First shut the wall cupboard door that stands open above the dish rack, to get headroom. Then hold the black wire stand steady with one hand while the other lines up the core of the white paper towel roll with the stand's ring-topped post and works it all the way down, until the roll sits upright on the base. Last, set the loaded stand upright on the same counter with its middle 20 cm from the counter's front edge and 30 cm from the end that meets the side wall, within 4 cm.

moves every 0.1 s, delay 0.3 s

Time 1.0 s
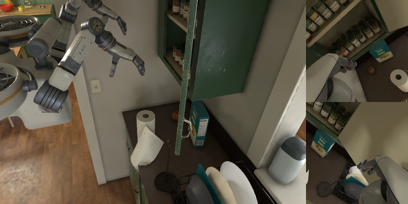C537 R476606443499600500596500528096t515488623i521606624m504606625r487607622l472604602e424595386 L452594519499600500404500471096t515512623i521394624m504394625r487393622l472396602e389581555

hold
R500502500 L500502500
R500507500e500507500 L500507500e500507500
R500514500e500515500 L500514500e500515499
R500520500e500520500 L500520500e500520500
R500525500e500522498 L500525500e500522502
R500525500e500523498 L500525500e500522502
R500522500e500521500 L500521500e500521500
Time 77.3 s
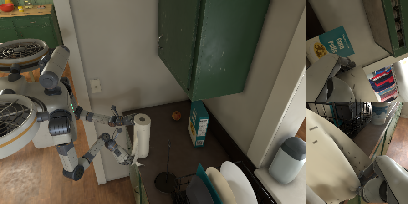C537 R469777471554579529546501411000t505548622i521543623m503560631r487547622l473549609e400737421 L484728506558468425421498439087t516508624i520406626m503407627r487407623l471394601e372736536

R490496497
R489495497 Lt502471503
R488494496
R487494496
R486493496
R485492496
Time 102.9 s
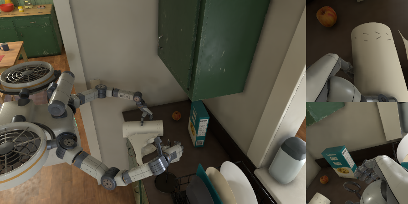C537 R524710438484550585598500518052t515514624i521581625m504580625r488581622l472583609e454725402 L488778557473591468413463468076t566506612i516414628m504417625r488389618l472395601e412718571

L495518507t469460505i501511496m501513499
Lt473460500i501510497r500502501
Lt488476494i500508498r500502501l500499499
L500499499t492508499i500498501m499507502r500499500l500498499
Lt494506502i500499502m499501502r500502502l500501501
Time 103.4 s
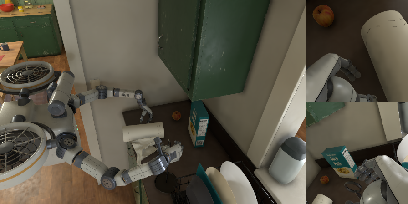C537 R524710439484550585598500518052t515514624i521581625m504580625r488581622l472583609e454725402 L487781563470590469411462474034t526478626i520429624m504429624r488390619l472396602e413718571

Lt496506503i501500502m500502502r500503502
Lt498501501m500504500r500504502l500504502
Lt499498500i500504500m500505500r500505501l500503502
Lt500496500i500506500m500505500r500505500l500501501
Lt500497500m500505500r500505500
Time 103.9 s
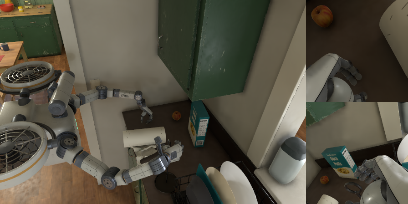C537 R524710439484550585598500518052t515514624i521581625m504580625r488581622l472583609e454725402 L487782563471591471410463475024t515473625i521432625m504436625r488392621l472396603e412719571

Lt500497500i500505500m500505500r500505500l500503502
Lt500497500i500506500m500505500r500505500l500504502
Li500506500m500505500r500505500l500504502
Lt500497500i500506500m500505500r500505500
Lt500496500i500506500r500505500l500503501
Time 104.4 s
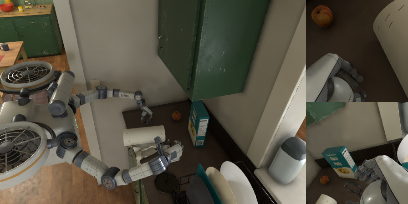C537 R524710439484550585598500518052t515514624i521581625m504580625r488581622l472583609e454725402 L487781562471591471410463475012t515469625i521440626m504445625r488401622l472401605e412719571

Lt500496500i500506500r500505500l500504502
Lt500503500i500496500m500486501r499522501l499518504
Lt500514500i500479500m500477500r499515500l500517502
Lt500525500i500466499m500467500r500501499l500502500
Lt500531500i500466500m500467499r501481499l500483496
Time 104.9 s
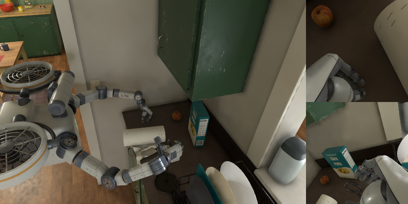C537 R524710439484550585598500518052t515514624i521581625m504580625r488581622l472583609e454725402 L487781562471591471410463475002t515465625i521448626m504447626r488412622l472410609e412719571

Lt500534498i500465497m500467499r501469498l499476492
Lt500536492i500462487m500463490r500467490l499474486
Lt501534486i500464481m500465483r500470486l498473479
Lt501525486i500475484
Lt498515489i500488492
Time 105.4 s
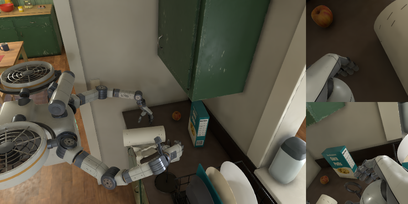C537 R524710439484550585598500518052t515514624i521581625m504580625r488581622l472583609e454725402 L487781562471591471410463475096t515509623i521394623m504395624r488392619l472397603e412719571

R500499499 L500499500t499505495i500498499m500497498r500495496
R501494492 L499492499501496500500t499501497
R502488484 L498484497502492499500
R504485479 L498475496504489498500t500500499
R503486479 L498470495505487497500
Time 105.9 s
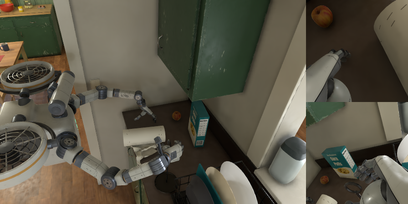C537 R524709438484550585598500518052t515514624i521581625m504580625r488581622l472583609e454724402 L487780562471591471411463473096t515535608i521371608m504371609r488371606l470377586e411718572

R498493483498502501500 L499467494505485497500
R492501488496505503500 L498468493505484497500
R484513495494508505500 L499477491505484498500
R477523502492510505500 L500487488505485498500
R475529507491512506500 L502494486505486498500
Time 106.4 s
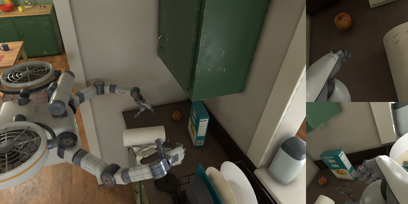C537 R524704429486552584599502515052t515514624i521581625m504580625r488581622l472583609e454717399 L486765560484595474419472448096t515535608i521371609m504371609r488371606l470377586e407711576

R475532508491514506500 L502496485505485497500
R478532507491515505500 L502497485505484497500e510494492
R482532507492515504500 L502497485506484497500
R485535508492515504500 L502496484506484497500
R486537510492515503500 L502497484505484497500
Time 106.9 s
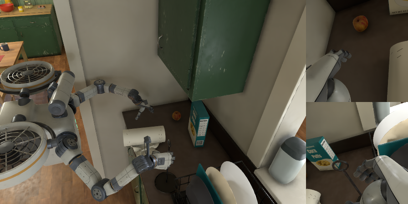C537 R512719431500564576599512490052t515514624i521581625m504580625r488581622l472583609e441734390 L488761553496598481436482425096t515535608i521371609m504371609r488371606l470377586e411708573

R486539513492515503500 L502497484505484497500
R485543516492516503500 L502497484506484497500
R484545518493516502500 L502497484506484497500
R481547520494516501500 L502498484505484497500
R479546521495516501500 L502500482505484497500
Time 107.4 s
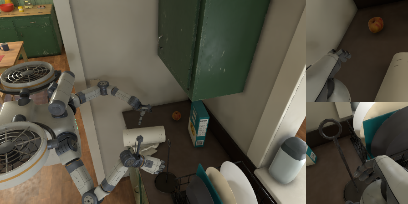C537 R504740437516576563591514460052t515514624i521581625m504580625r488581622l472583609e430745388 L489758545506599492461495408096t515535608i521371609m504371609r488371606l470377586e420707565

R476546521496517500500 L501503478505484498500
R473545520496517499500 L501506474505484498500
R470543519496517498500 L501508472506484497500e517501463
R465538518496516498500 L501508472506485497500e515498461
R460533516497515498500 L501507474505486497500e514501459
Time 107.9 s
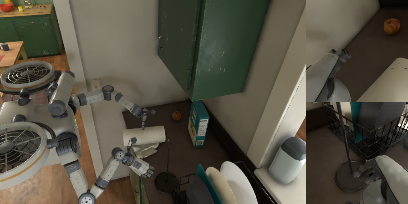C537 R494763446532581550576510436052t515514624i521581625m504580625r488581622l472583609e422756393 L490758536512599504487505401096t515535608i521371609m504371609r488371606l470377586e428708554

R456526514497514499500 L501510480504488498500e508510467
R455519512496513499500e469516525 L501514487503492499500
R462512509497511500500e466513525 L502518495501496499500
R472506505498508501500e469508520 L503520501
R484503501499504501500e481505512 L504522504500500500500
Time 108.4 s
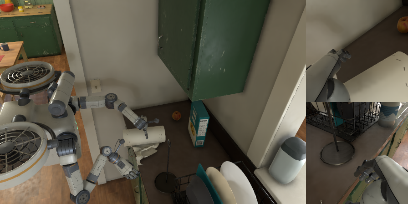C537 R473781455546582534556502417052t515514624i521581625m504580625r488581622l472583609e407767404 L491763523515597517513515402096t515535608i521371609m504371609r488371606l470377586e435710534

R494501500 L504522504
L503521503
L503521504
L503520504
L503519503e497515494
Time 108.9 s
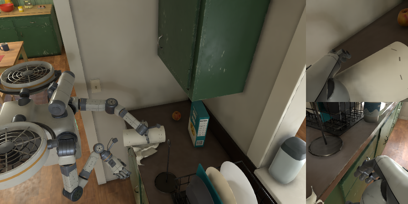C537 R462783457549583527548500412052t515514624i521581625m504580625r488581622l472583609e395772413 L493775524515597518515516402096t515535608i521371609m504371609r488371606l470377586e436718528

L502512502e497512496
L501506500l500499499
hold
hold
Lt500498502i500505504m500503503r500504503
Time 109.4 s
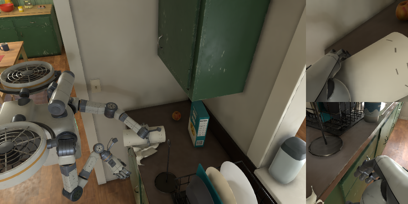C537 R462783457549583527548500412052t515514624i521581625m504580625r488581622l472583609e395771413 L494782526514597518515516402096t515535608i521371609m504371609r488371606l470376585e435723526

Lt500496504i500507505m500505504r500505504l500501501
L501502499499500499500i500507505m500505504r500505504
Lt500497503i500506504m500505504r500504504
Lt500497503i500505504m500505504r500504504l500499499
Li500504503m500505504r500505504
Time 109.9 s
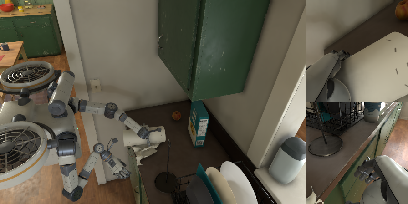C537 R462783457549583527548500412052t515514624i521581625m504580625r488581622l472583609e395771413 L494783525514597518515516402096t515532611i521378613m504376613r488375609l470376584e435723525

Lt500502498i500502502m500505504r500506504
L500501500t500504496i500499499m500505503r500506504
Lm500505504r500505503
Lm500505503r500503502
Lm500505503r500500499
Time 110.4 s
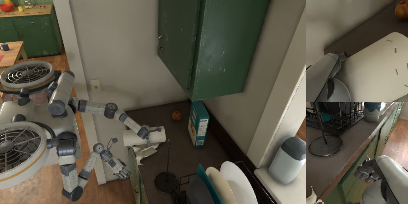C537 R462783457549583527548500412052t515514624i521581625m504580625r488581622l472583609e395771413 L494783525515597518515516402096t515531611i521381616m504383619r488383615l469375583e435723525

Lm500506503r500499499
Lm500503501
Lt500495503i500503501m500502500l500501501
hold
Lt500496503i500503502
Lm500502500l500499499
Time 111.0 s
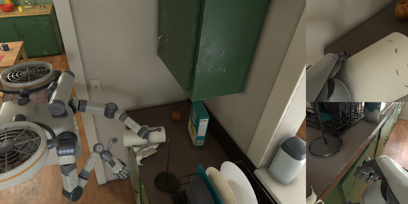C537 R462783457549583527548500412052t515514624i521581625m504580625r488581622l472583609e395771413 L494783526515597518515516402096t515533610i521380615m504389623r488383615l469375583e435723526

hold
Lm500503501l500500501
Lt500499501i500502501l500501501
Lt501498501i500503501m500503501
Lt501497502i500503502m500504502
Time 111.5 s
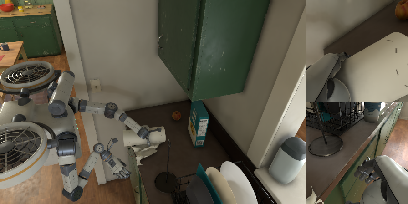C537 R462783457549583527548500412052t515514624i521581625m504580625r488581622l472583609e395771413 L494783525515597518515515402096t514527614i521383617m504389622r488383615l469374583e435723526

Li500503502
Lt500497502i500503502m500504502
Lt501496501i500504502m500504501
L500500500t501496501m500504501
Lt500497501i499504502m500504501
Li499504502m500504501
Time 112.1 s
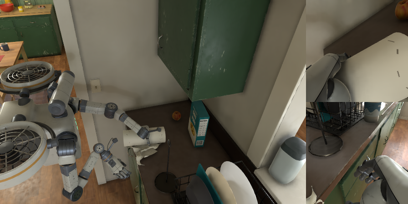C537 R462783457549583527548500412052t515514624i521581625m504580625r488581622l472583609e395771413 L494783525515597518515515402096t515523617i522386619m504393625r488383615l469375584e435723526

Lt499497502i499505503m500505501
Lt500496502i500506502r500501500
Lt501494503i500507503m500505500
Lt501493503i500507503
Lt501492503i500506503m500505500
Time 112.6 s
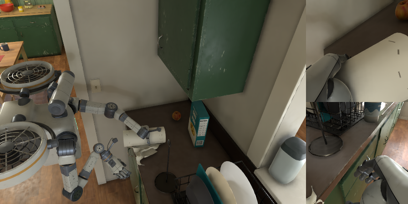C537 R462783457549583527548500412052t515514624i521581625m504580625r488581622l472583609e395771413 L494782526515597518515516402096t514520618i521388621m504396626r488383615l469375584e435723526

Lt501492503i499508503
Lt501492503i499510503
Lt501492503m500505501
Lt502491503i499509503m500506501
hold
Lt502489503i499511503m500507500
Lt501488503i500512504m500508500
hold
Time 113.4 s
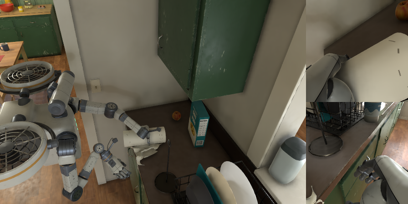C537 R462783457549583527548500412052t515514624i521581625m504580625r488581622l472583609e395771413 L494782526515597518515516402096t514515620i521391622m504399626r488384615l469375584e435723526

Lt500488503i500512504m500508500
hold
Lt500488503i499514504m500508500r500501501
Lt500487503
Lt501486503i499514504m500508501
Lt501485502i499514503m500508500r500502501
Lt501484502i499515503m500509500r500502501
hold
L499501498t500476503i500518505m500514499r500502501l500500501
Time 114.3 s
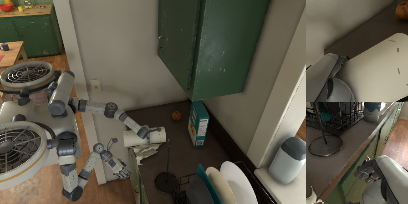C537 R462783457549583527548500412052t515514624i521581625m504580625r488581622l472583609e395771413 L494782526515597518515516402095t515508622i521395624m504402626r488386617l469375584e435723526

L494499495
L489498493
L486498493t500475503i499519504m500511499r500502501l501502502
L485499493
L484499493m500509500l501502502
L484498493r500501501l500502502
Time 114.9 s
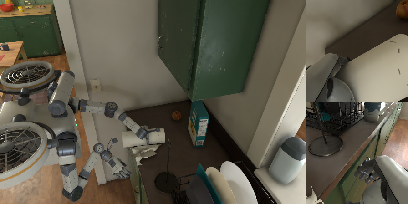C537 R462783457549583527548500412052t515514624i521581625m504580625r488581622l472583609e395771413 L492782524515597518515515402093t514509622i522397625m504406626r488388618l470376585e434723528

L485498494l500502502
L485499493r500501501l500502502e499500505
L485500493m500510499r500502501l500502502e501495503
L487500494r500503501l500502502e502493502
L493500497e501495502
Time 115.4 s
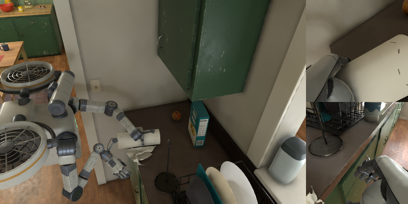C537 R462783457549583527548500412052t515514624i521581625m504580625r488581622l472583609e395771413 L482781520515597517515515402091t514507623i521398625m504406626r488390619l472383592e433725533

L498499499500500501500
L500499500t500478502m501511500r500508502l500501501
hold
R500502501
R498511507501502497500 Lr500504501l500501501
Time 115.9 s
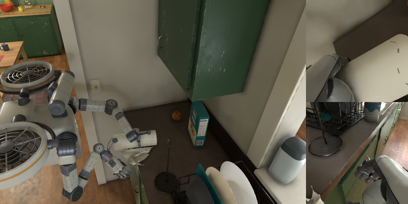C537 R462783457549583527548500412052t515514624i521581625m504580625r488581622l472583609e395771413 L478782518515597518515515402090t515506624i521397625m503405626r488393620l472385595e433723534

R495520514503504494500
R493527519504505492500e496500503
R495529522504504492500e497501507 Lt500479502i499517504m500513500l500502501
R503523520503503494500
R509515518
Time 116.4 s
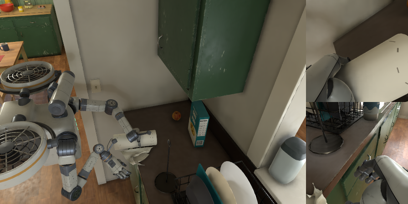C537 R461788460553580527546500411052t515514624i521581625m504580625r488581622l472583609e392772414 L478782518515597518515515402090t515506624i521397625m504405627r488402623l472387596e433723534

R514509516e515503514 Lm500512499r499501500l500502502
R516506515e518502513
R515503511
R513499508 Lm500511499r500501500l500505503
R509493504 Ll500506504
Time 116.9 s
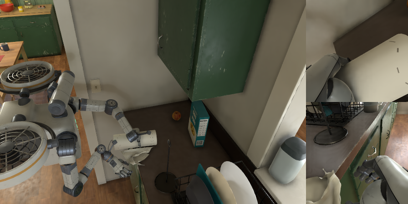C537 R465798471561574528542500409052t515514624i521581625m504580625r488581622l472583609e396773422 L478782518515597518515515402091t515506624i521395624m504405627r488403623l472389598e433723534

R506491502
R502494501 Lt499479501i500519504r500501500l500501500
Ll500501501
hold
Lm500512500r500502500l500499500
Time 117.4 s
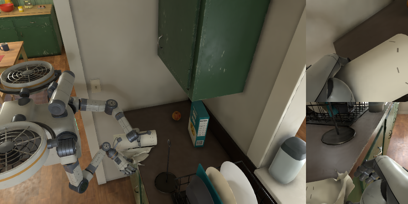C537 R470797474561574528542500409052t515514624i521581625m504580625r488581622l472583609e400773425 L478782518515597518515515402091t515506624i521395624m504405627r487404623l472395602e433723534

Ll500501501
Rt500501500i500499500r500499500l500499500
R500499500t500505500i500495500m500496500r500495500l500495500 Lt498479501i500516503l500503502
R501497500
R501496500t500505500i500495500m500496500r500495500l500496500
R501496500t500504500i500495500m500496500r500495500l500495500 Lt497479501m501513499r500503500l500503501
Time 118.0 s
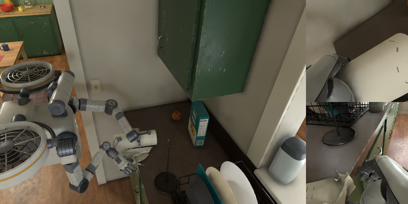C537 R470796474561574528542500409051t515514624i521580625m504580625r488581622l472582609e400773425 L478782518515597518515515402090t516506624i521397625m504405627r487404623l472396602e433723534

R501496500i500495500m500496500r500495500
R501496500t500503500i500495500m500496500r500494500l500495500 Li500514503l501500500
R501496500t500503500i500495500m500496500r500494500l500495500 Lr500504500l500496498
R501496500t500504500i500495500m500496500r500494500l500495500
R500497500t500504500i500495500m500496500r500494500l500495500 Li500513503m500512499l500503502
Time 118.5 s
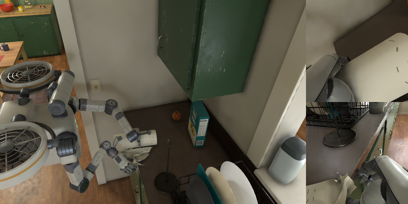C537 R471794474561574528542500409036t515521624i521571625m504573625r488571622l472574609e400773426 L478782518515597518515515402089t515506624i521398625m504405627r487405622l472398603e434723534

Rt500504500i500495500m500496500r500494500l500495500
Rt500504500i500495500m500496500r500494500l500495500 Lt496479501r500504501l501504502
Rt500504500i500495500m500496500r500494500l500494500
Rt500504500i500495500m500496500r500494500l500494500
Rt500504500i500495500m500496500r500494500l500494500 Ll500499499
